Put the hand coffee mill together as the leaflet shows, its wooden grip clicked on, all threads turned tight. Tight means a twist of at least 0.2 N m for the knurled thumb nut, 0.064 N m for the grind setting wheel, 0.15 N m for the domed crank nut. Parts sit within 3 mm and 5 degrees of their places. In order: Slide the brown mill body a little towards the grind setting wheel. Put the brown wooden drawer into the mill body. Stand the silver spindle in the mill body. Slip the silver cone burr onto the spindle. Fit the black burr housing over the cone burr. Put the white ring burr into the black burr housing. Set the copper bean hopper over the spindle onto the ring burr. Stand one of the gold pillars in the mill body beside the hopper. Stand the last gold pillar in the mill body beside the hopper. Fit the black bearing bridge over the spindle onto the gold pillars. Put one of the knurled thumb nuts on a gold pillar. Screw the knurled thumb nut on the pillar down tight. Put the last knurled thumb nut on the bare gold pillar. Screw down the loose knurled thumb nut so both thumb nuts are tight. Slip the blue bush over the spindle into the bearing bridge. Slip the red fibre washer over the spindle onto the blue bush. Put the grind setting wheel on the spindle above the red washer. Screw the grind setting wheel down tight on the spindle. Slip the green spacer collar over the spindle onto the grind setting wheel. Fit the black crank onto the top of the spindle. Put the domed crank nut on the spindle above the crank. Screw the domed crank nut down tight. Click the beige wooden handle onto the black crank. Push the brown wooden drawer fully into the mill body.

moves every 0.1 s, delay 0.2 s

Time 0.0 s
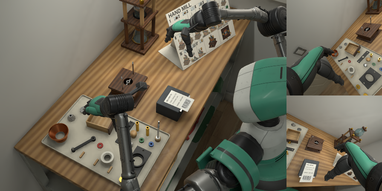C551 R531699472501600500430501572096t515488623i521606624m504606625r487607622l472604602e619683487 L465712397501600500570499428096t515512623i521394624m504394625r487393622l472396602e497718317

hold
Lt500501499i500498499
Lt500508497i500491496m500495498r500498499
Lt499515492i500484491m500490494r500492495l499495497
Lt500520487i500479485m500481487r500485490l499489492
Lt501517487i500483488m500482486r500483488l498482484
Lt500509492i500490490l499487488
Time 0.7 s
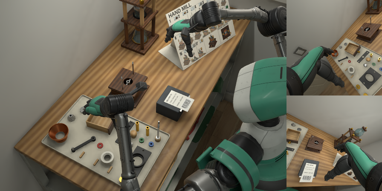C551 R531699472501600500430501572096t515488623i521606624m504606625r487607622l472604602e619683487 L465712397501600500570499428096t515523618i521385620m504387621r487388619l471393601e497718317

Lt500504495i500495494m500493494r500492494
Lm500497498r500494495l499496495
hold
L501502506
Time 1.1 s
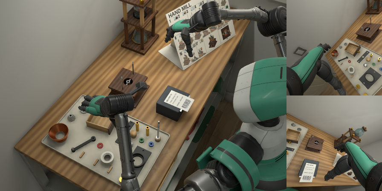C551 R531699472501600500430501572096t515488623i521606624m504606625r487607622l472604602e619683487 L465712397501600500570499428096t515536607i521371608m504370609r487372607l470378587e497718317

L503507515500498500500
L505514529500497500500
L506519541500496500500
L508523549500495500500
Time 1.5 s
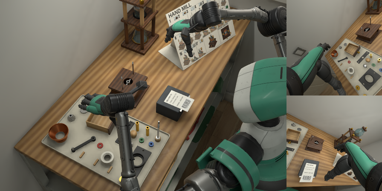C551 R531699472501600500430501572096t515488623i521606624m504606625r487607622l472604602e619683487 L466715403501600500571499430096t515536606i521370607m504370608r487369604l469376585e495718320

L508524551500495500500
L508524552501495500500
L508524551501495500500e488494535
L509524551501495501500
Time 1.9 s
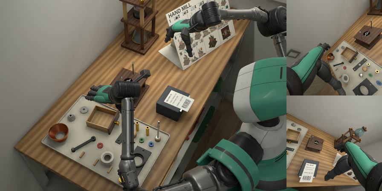C551 R531699472501600500431501572096t515488623i521606624m504606625r487607622l472604602e619683487 L468724421501600499575499434096t515536606i521370607m504370608r487369604l469376585e490717333

L509524551500495501500
L508524551500495500500
L508524551501495500500
L508524551501495501500
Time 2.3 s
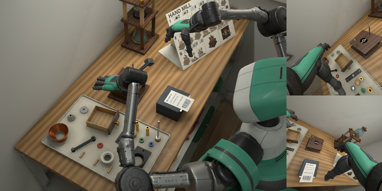C551 R531699472501600500430501572096t515488623i521606624m504606625r487607622l472604602e619683487 L472735445501600499580499441096t515536606i521370607m504370608r487369604l469376585e487715350

L508524551501495501500
L508524551500495500500e506501548
L508524551501495500500e509502547
L508523550501495501500e513502549
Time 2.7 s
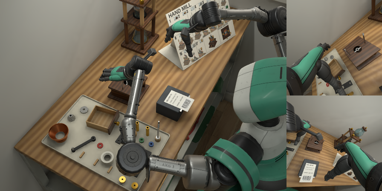C551 R531699472501600500430501572096t515488623i521606624m504606625r487607622l472604602e619683487 L475744463501600500584499446096t515536606i521370607m504370608r487369604l469376585e488716370

L508523549501495501500
L507519543501495501500
L506517534500496500500
L503511524
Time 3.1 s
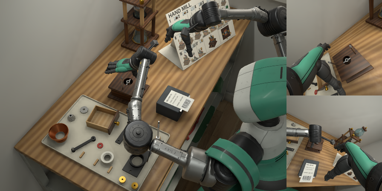C551 R531699472501600500430501572096t515488623i521606624m504606625r487607622l472604602e619682487 L479755485500600499588500453096t515536606i521370607m504370608r487369604l469376585e494718389

L502506514501499500500
L501503507
L500500502501499501500
hold
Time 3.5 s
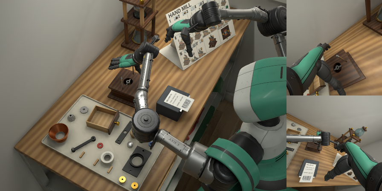C551 R531699472501600500430501572096t515488623i521606624m504606625r487607622l472604602e619682487 L480758492500600500589499455096t515536606i521370607m504370608r487369604l469376585e498720396

L500499500500500500500
hold
hold
L500503499
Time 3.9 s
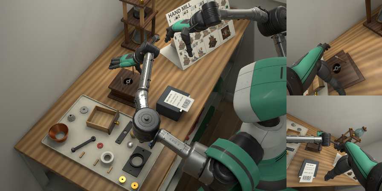C551 R531699472501600500430501572096t515488623i521606624m504606625r487607622l472604602e619682487 L480758493500600500589500455096t515536606i521370607m504370608r487369604l469376585e498720396

L500509498
L500516498500499500500
L500520499
L500522499
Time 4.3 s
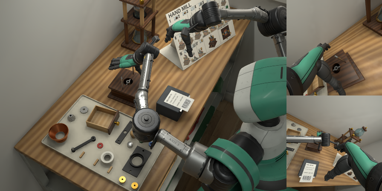C551 R531699472501600500430501572096t515488623i521606624m504606625r487607622l472604602e619682487 L480762492500600500590500455096t515536606i521370607m504370608r487369604l469376585e498721396

L500520499e498506498
L500516500
L500509500
L500504500
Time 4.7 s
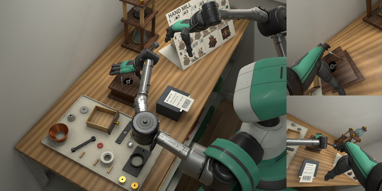C551 R531699472501600499431501572096t515488623i521606624m504606625r487607622l472604602e619683487 L480769492500600500590500456096t515536606i521370607m504370608r487369604l469376585e497724395

hold
hold
Lt500497503i500503503m500504503r500504503l501504504
Lt500491508i500509508m500509508r500509508l502505505
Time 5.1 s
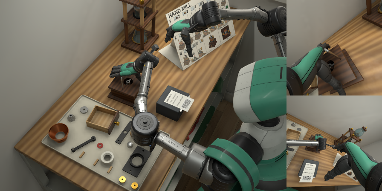C551 R531699472501600500430501572096t515488623i521606624m504606625r487607622l472604602e619683487 L480771492500600500590500456096t515536606i521370607m504370608r487369604l470376585e497725395

Lt500488510i500511510m500512510r500512510l502505506
Lt500492507i500504503m500503502r500506505l501501501
Lt500498500i500499498m500498497
hold
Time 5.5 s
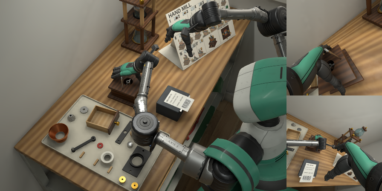C551 R531699472501600500430501572096t515488623i521606624m504606625r487607622l472604602e619683487 L480771492500600500590500456096t515530613i521378614m504378616r487378613l472383592e497725395

Lt500497502i500503502m500502501r500502501l500502502
Lt500495503l500503503
Li500503502
hold
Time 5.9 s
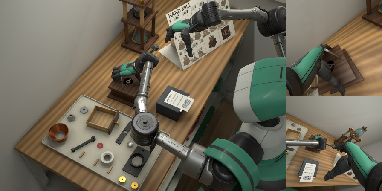C551 R531699472501600500430501572096t515488623i521606624m504606625r487607622l472604602e619683487 L480771492500600500590500456096t515530613i521378613m504377614r487378612l472384593e497725395

Lt500495503i500503501r500502501
L500500500500501500500
L499500501500503500500
L497500502500505500500t499495503i500503502m500502501r500503501
L495500503500509500500t498493504i500505503m500503502l500501501
L492500504500512501500
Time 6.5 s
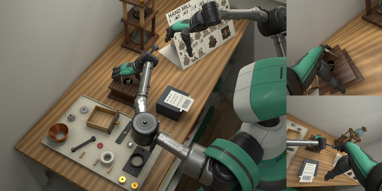C551 R531699472501600500430501572096t515488623i521606624m504606625r487607622l472604602e619683487 L480771493500600500588500453096t516528614i521378613m504378615r487379613l472385595e497725395

L489501505500515501500t496492504i501505503m500502501
R499500500 L486501506501516500500t494492504r500499500
L485501506501517500500
L486501506500517500500i502505502
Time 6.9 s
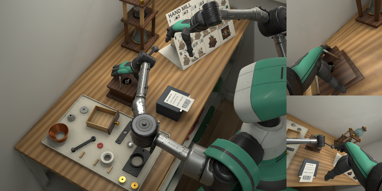C551 R531699471501600500430501572096t515488623i521606624m504606625r487607622l472604602e619683487 L478771494500600500579500439096t517529614i520379614m504380616r487381613l472386596e496726393

L490502506500515501500m501501500r500501501
L492501505501512501500i502506503m501502500
L494501504501509500500t497491504r500502501
L495502503500506500500
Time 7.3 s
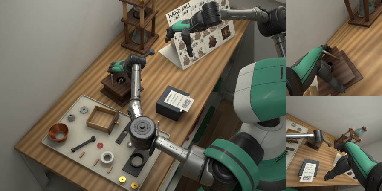C551 R531699471501600500430501572096t515488623i521606624m504606625r487607622l472604602e619683487 L473771496500600500564500423096t516528614i520378614m504380616r487381614l472386596e495727392

Lt496490504i502508504m500503501r500502501
Lt495489505
hold
Lt496488506i501510505m500504502r500503501
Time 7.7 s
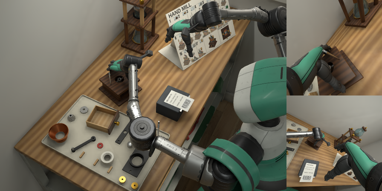C551 R531699471501600500430501572096t515488623i521606624m504606625r487607622l472604602e619683487 L472771497500600500560500420096t516527614i521378614m504380616r487381614l472386596e495728392

L500500500500500500500
Lt499487506m499505502
hold
Lt501488505
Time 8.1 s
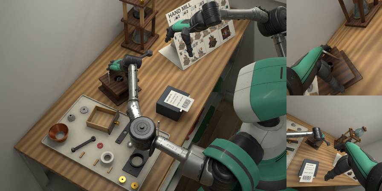C551 R531699472501600500431501572096t515488623i521606624m504606625r487607622l472604602e619683487 L472771497501600500561499420096t513527615i522378614m505379616r487381614l472386596e495728393

Lt500490505i500508504m499504501
Lt500496502i500503502m500501501r500501500
Lt499501500i500500499m500499500r500499500
Lt499502499i500499499m500499499r500499499l500499499
Lt499503498i500499499m500499498r500498499l500498498
Lt500503497i500498498m500498497r500498498l500497497
Lt500505495i500495496m500495496r500494495l499494494
Lt501506493i500494495m500493494r500491492l497489488
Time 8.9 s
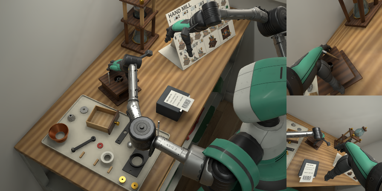C551 R531699472501600500430501572096t515488623i521606624m504606625r487607622l472604602e619683487 L472771497501600499560499420096t513530613i521376612m504377614r487379613l472386595e495728392

Lt502505495m500494495l497490490
hold
Ll499496495
hold
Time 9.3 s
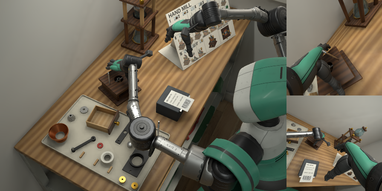C551 R531699472501600500430501572096t515488623i521606624m504606625r487607622l472604602e619683487 L472771497500600500560500420096t514537606i521370607m504370608r487370605l470377585e495728392

hold
L500492500500501500500
L500483500
L500470500
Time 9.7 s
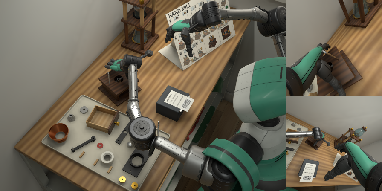C551 R531699472501600500430501572096t515488623i521606624m504606625r487607622l472604602e619683487 L472771497500600500560499420096t515537606i521370607m504370608r487370605l469375583e495727392

L501460500
L501456500
L501458499
L500467499
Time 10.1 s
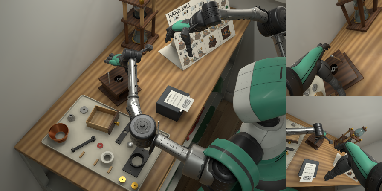C551 R531699472501600500430501572096t515488623i521606624m504606625r487607622l472604602e619683487 L472758497500600500560500420096t515537606i521370607m504370608r487370605l469375583e496722394

L500475500
L500484500e503490501
L500490499
hold
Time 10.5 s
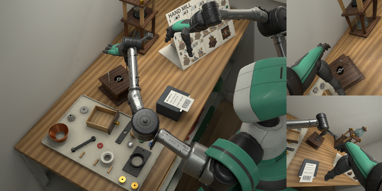C551 R531699472501600500430501572096t515488623i521606624m504606625r487607622l472604602e619683487 L472745497500600500560499420096t515537606i521370607m504370608r487370605l469375583e498717395

hold
hold
Li500501500
Lt500497502i500503503m500501501
Lt500491508i500510509m500507506r500503503l500501502
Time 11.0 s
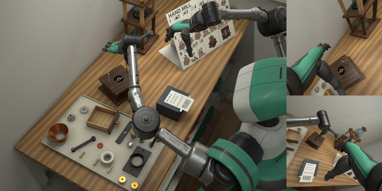C551 R531699472501600500430501572096t515488623i521606624m504606625r487607622l472604602e619683487 L472744497500600500560499420096t515537606i521370607m504370608r487370605l469375583e498716395

Lt500484513i500517514m500513512r500507507l501506508
Lt501480513i500518512m500515512r500517513l501510511
Lt503484509i500516509m500516511r500519513l502517516
Lt501490504i500509504m500512506
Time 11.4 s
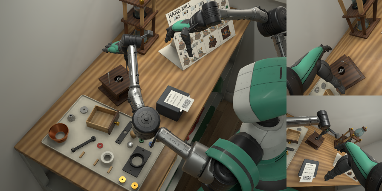C551 R531699472501600500430501572096t515488623i521606624m504606625r487607622l472604602e619683487 L472744497500600500560499420096t515519620i521388621m504384620r487381615l470383592e498716395

Lt499496502r500508504
Ll501504503
Lr500502501
R506500501500499500500 L500494500t500490501i500509501m500507500r500507501l501505503
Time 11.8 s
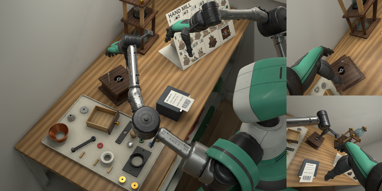C551 R531699472501600500430501572096t515488623i521606624m504606625r487607622l472604602e619683487 L472744497500600500560499420096t515512623i521394624m504393625r487392621l472395602e498716395

R515501504500498500500 L500485500t500485501i500515501m500512500r500512500l500509505
R528502508500497500500 L501472500t500485501i500514501m500513501r500512500l500508504
R540503512500496500500 L502461500t500488500i500512500m500513500r500512500l500509504
R548503513500494500500 L501459500t500487500i500512500m500512500r500513500l501509503
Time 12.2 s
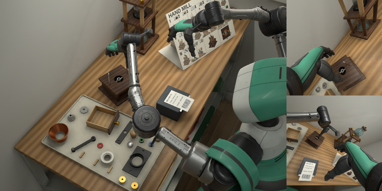C551 R536700473501600500429501570096t515488623i521606624m504606625r487607622l472604602e625684489 L472738497501600500560499420077t515498624i521408625m504404625r487404621l472403606e500713396

R550504514500494500500 L502466500t500488500i500511500m500512500r500512500l500508502
R550504514500494500500e548518511 L501478500t500488500i500512500m500512500r500512500l500511501
R549504514500494500500e549519507 Lt500490500i500512500m499512500r500512500l500513500
R549504514500494500500 Lt500491500i500513500m499512500r500512500l500512500
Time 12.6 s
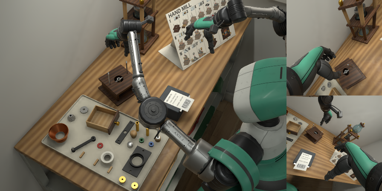C551 R559702479500600500423500563096t515488623i521606624m504606625r487607622l472604602e643692496 L472724497501600500560499420044t515482624i521424626m504421625r487421622l472417609e504707400

R549504514500494499500 L499500499t500491500i500511500m500512500r500512500l500512500
R549504514500494499500 Lt500491500i500506500m500511500r500510500l500512500
R549504514500494499500 Lt500497500i500504500m500505500r500505500l500505500
R544504512500495499500 Lt500496500m500503500r500503500l500505500
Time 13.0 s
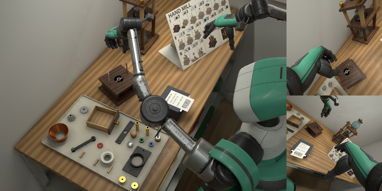C551 R579704485500600500417500556096t515488623i521606624m504606625r487607622l472604602e663702496 L472724497500600500560499420020t515472625i521437626m504436625r487435622l472433609e505706400

R535503510500496500500 Lt500498499i500503499l500502500
R522501506500497500500 Lt501491497i500505498m500503499
R509500503 Lt500498500i500501500m500501500r500501500
Lt500493498i500502499m500502499
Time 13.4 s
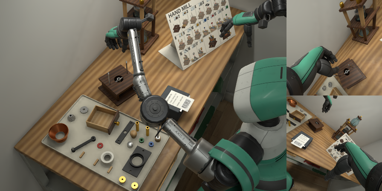C551 R591705488499600500415499552096t515488623i521606624m504606625r487607622l472604602e675710493 L472724497500600500560500420014t515468623i521440625m504438625r487437622l472435609e505706400

Lt501489497i500505499m500503499
R500500499 Lt500503501i500497500m500499500
Li500495501 B500502503
Lm500498501 B500506513
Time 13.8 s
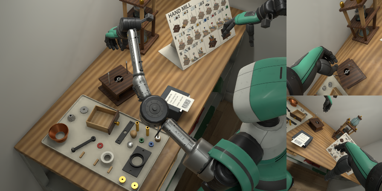C551 R591705488500600500414500552096t515488623i521606624m504606625r487607622l472604602e675710493 L472724497500600500560499420003t516460622i521443624m504440624r487437622l472435609e505706400

B501513527
B501521542
B501528555
B500533565
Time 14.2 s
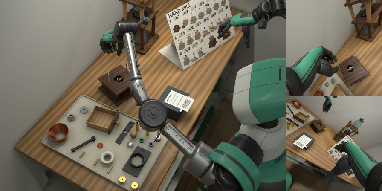C551 R578706482499600500410499544096t515488623i521606624m504606625r487607622l472604602e664710494 L458724481500600499566499425016t515468624i521438625m504438625r487437622l472435609e500706390

B500536572
B500538576
B500539578
B500538576
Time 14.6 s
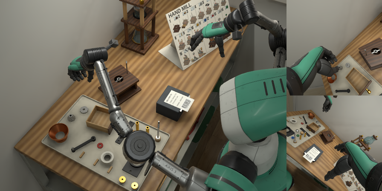C551 R551705465500600500404500527096t515488623i521606624m504606625r487607622l472604602e631710492 L433724442501600500579499438016t515468624i521438625m504438625r487437622l472435609e491706357

B500535571
B500531563
B500526552
B501519539
